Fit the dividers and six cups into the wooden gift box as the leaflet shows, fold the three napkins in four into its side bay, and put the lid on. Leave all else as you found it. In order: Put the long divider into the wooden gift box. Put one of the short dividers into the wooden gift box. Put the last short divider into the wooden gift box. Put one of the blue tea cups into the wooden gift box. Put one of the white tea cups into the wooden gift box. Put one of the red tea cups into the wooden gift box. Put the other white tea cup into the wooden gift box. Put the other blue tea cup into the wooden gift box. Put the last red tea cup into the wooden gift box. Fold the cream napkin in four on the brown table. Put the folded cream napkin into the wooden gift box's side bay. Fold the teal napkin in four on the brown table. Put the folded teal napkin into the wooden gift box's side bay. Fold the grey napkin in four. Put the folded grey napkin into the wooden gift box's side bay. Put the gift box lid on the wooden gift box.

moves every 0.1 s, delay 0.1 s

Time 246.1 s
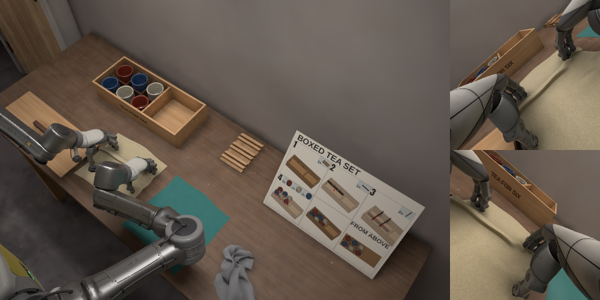C556 R412821434501600501552499585076t511504634i525595635m506597635r489595632e463760350 L375821461501600501429501430079t511497634i525403636m507402635r489403631e278734464

Rt500514499m500494500r500495500 Lt501480499i500508500m500506500r500503500
Rt500507499i500495499m500493500r500493500 Lt500489499r500505500
Rt499503499i500496500m500493500r500493500 Lt499495499i500504499m500505500r500506500
Rt499499500i501500500m500498500r500498500 Lt499501500i500500499m500501500r500502500
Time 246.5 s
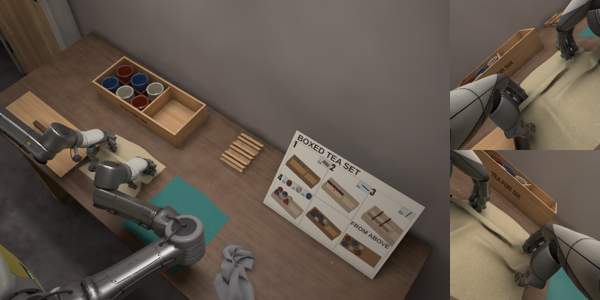C556 R412820434500600501552499585052t513519634i524585635m506588635r489588632e463760351 L375820461501600501429501430055t513481634i525411636m507409635r489408631e278734464

Rt498492500i501507500m500505500r500506500 L499503499500500500500t498508500i500495500m500497500r500497500
Rt498487500i501512500m500509500r500510500 Lt498513500i500492500m500493500r500494500
Rt498487500i500510500m500508500r500509500 Lt498514500r500495500
Rt498488500m500506500 Lt498513499i500495499m500495500
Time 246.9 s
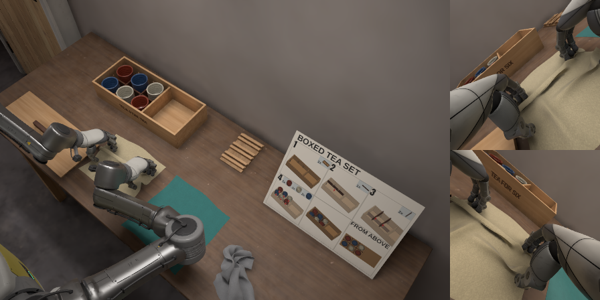C556 R412821434500600501553499585065t512512634i525593635m506593635r489594632e463760350 L376821461501600501429501430064t512487634i525406636m507406635r489405632e278734464

Rt499492500 Lt498511499
Rt499494500 Li500499500m500497501
Lm500497501
hold
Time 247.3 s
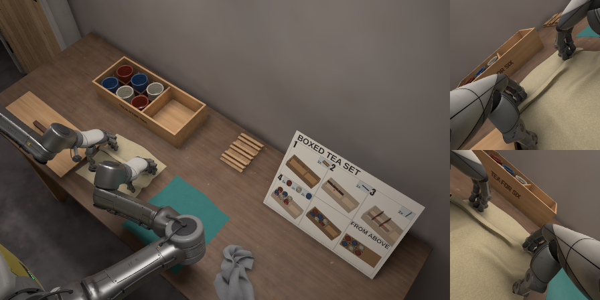C556 R412821434500600501553499585078t511502634i525596635m506596635r489597632e463760350 L375821461501600501429502430079t511499633i525403635m507404635r489404632e278734464

Rt500505500i500497500m500499500r500498500 Lt500499501i500501500m500499501r500501500
Rt501515500i500493500m500496500r500494500 Lt500490501i500505500m500502500r500504500
Rt501522500i499489500m500494500 Lt501482501i500509500m500505500r500506500
Rt501523499i499489500m500493500r500494500 L500502499t501476500i500511500m500506500
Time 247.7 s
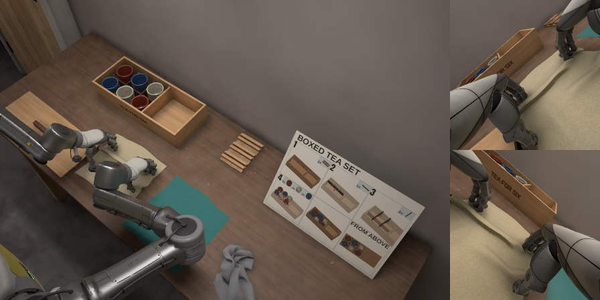C556 R412820434500600501552499585058t513515634i524587635m506592635r489591632e463760350 L375821461501600501429501430068t512492634i525410635m507407635r489408632e278734464

Rt501515499i500492500m500493500r500493500 Lt501477499i500510500m500507500r500504500
Rt500507499i500495500m500494500r500493500 Lt501484498i500507499m500507499r500506500
Rt498498500i501500500m500498500r500497500 Lt500490499i500506500m500508500r500508500
Rt498490501i500507500m500503500r500504500 Lt499497499m500507500r500510500
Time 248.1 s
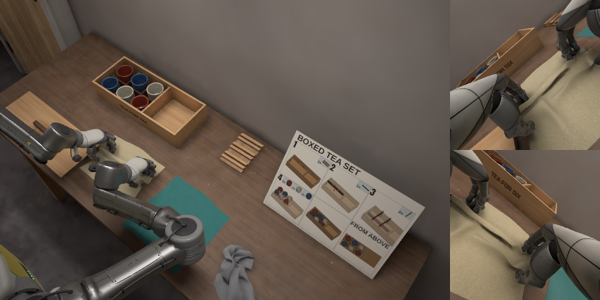C556 R412821434500600501553499585044t514524633i525582635m506586635r489585632e463760350 L375821461501600501429501430042t514476633i525418635m507417635r489416632e278734464

Rt498486501i500510500m500506501r500508500 Lt499500500r500508500
Rt498485500i500510500 Lt499501500i500504500m500503500r500507500
Rt498487500i500505500m500503500
Rt498490500 Lt499502501m500502501r500503500
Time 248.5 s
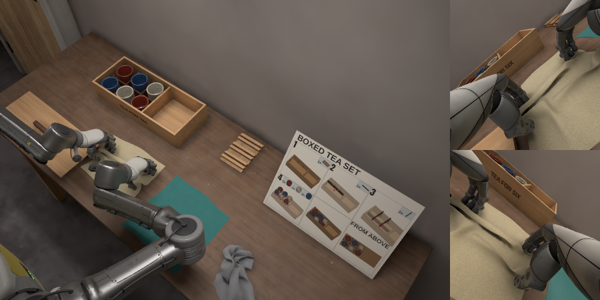C556 R412821434500600501553499585065t512510634i525592635m506591635r489592632e463760350 L376821461501600501429502430039t514476633i525420635m507420635r489424632e278734464

Rt499494500m500503500 Lr500502500
Rt500501500i500498500m501500500r500499500 Li500501500m500501500
Rt500506500m500499500r500496500 Lt499505500i500497500m500498500r500496500
Rt501515500i500494500m500496500r500495500 Lt498510500i500492500m500492500r500489500
Rt501522499i500491500m500494500 Lt498513500i500489500m500489500r500487500
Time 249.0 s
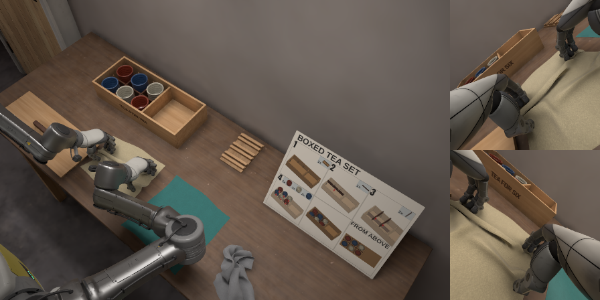C556 R412821434500600501553499585067t512508634i524591635m507592635r489590632e463760350 L376821461501600501429501430039t514476633i525420635m507421635r489423632e278734464

Rt501522497i500490499m500493499r500496500 Lt498512500i500490500m500489500r500488500
Rt501514498i500492499m500493499r500494500 Lt498510500i500492500m500492500
Rt500504500m500493500r500491500 Lt499509500i500495500m500494500
Rt499498501r500492500
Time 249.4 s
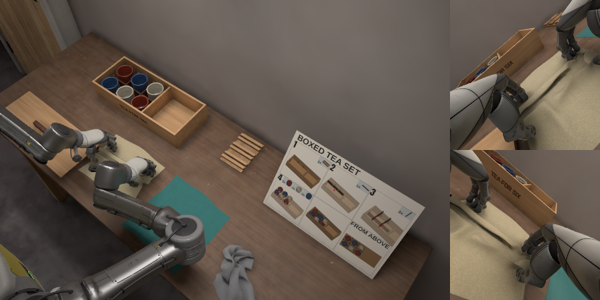C556 R412821434500600501553499585036t515529632i525581635m506583634r489584632e463760350 L376821461501600501429501430062t512487633i525409635m507409635r489410632e278734464

Rt499497501r500494500 Lt499506501m500498501
Rt499497501m500498501r500496500 Lt500499501i500501500m500500501r500501500
Rt498494501i500502501m500501501r500501500 Lt500498500r500503500
Rt498488501i500506501m500506500r500508500 Lt501489499i500506500m500502500r500504500
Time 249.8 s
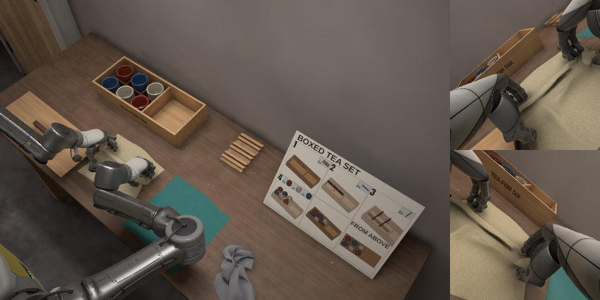C556 R412821434501600501553499585035t515528633i524579635m507579635r489576632e463760350 L375821461501600501429501430066t512490634i525408635m507407635r489410632e278734464

Rt498486501i500509501m500509500r500513500 Lt501482499i500509500m500504500
Rt498486501m500509500 Lt502477497i499511499m500507499
Rt498488501 Lt501482497i499509499m500507499r500504500
Rt498490500i500502500m500501500 Lt500491499i500507500m500507500r500506500
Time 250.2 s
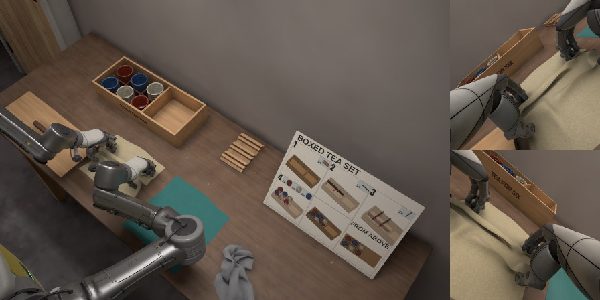C556 R412820434500600501553499585056t513516634i525588636m507589635r489589632e463760350 L375821461501600501429501430037t516469632i524418634m507414634r489414632e278734464

Lt499501501i500504500r500507500
Lt498504502m500503501r500506500
Lt499504501i500502500m500502500r500505500
Lt499504501m500502500r500504500
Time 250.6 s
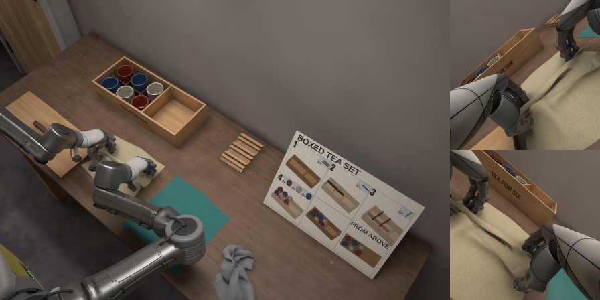C556 R412821434500600501553499585063t512510634i525588636m507589635r489589632e463760350 L376821461501600501429502430033t515469633i524422635m507418635r489422632e278734464

Rt500499500
Rt500505500i500498499m500499500r500498500 Lt499504501
Rt501511500i500495500m500497500r500495500 Lt499505501r500501500
Rt501511500i500496500m500498500 Li501500500
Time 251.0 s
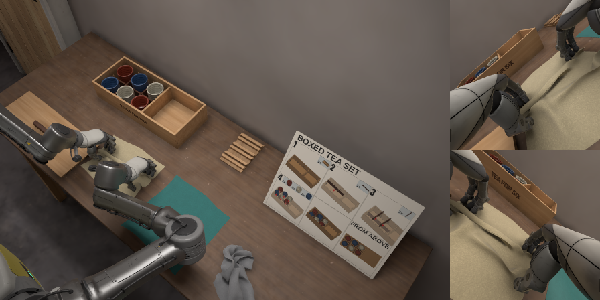C556 R412821434500600501552499585059t512512634i525586635m507588635r489587632e463760350 L376821461501600501429501430033t515470633i524422635m507420635r489425632e278734464

Rt500505500i500501500m500501500r500500499
Rt499497500i500505500m500503500r500506500
Rt499494500i500506500m500504500r500507500 Li500500501m500500501
Rt499494500
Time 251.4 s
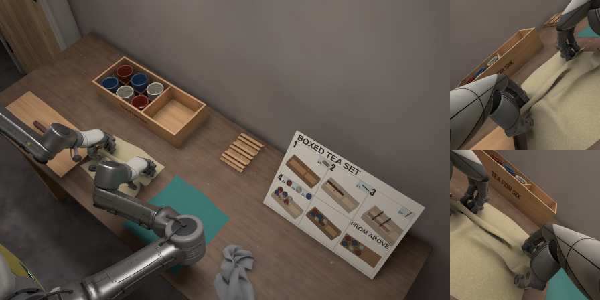C556 R412821434500600501553499585060t513514634i525590635m507590635r489591632e463760350 L376821461501600501429501430034t515472633i525422635m507420635r489425632e278734464

Rt499494500m500502500 Lt499504501
Rt499495500 Lm500501500r500501500
Rt499495500m500502501
Rt499494500i500502500m500503501r500502500 Lt499503501i500499500m500499500r500500499
Rt499494500i500503500m500504501r500503500 Lt499508501i500494500m500495500r500493500
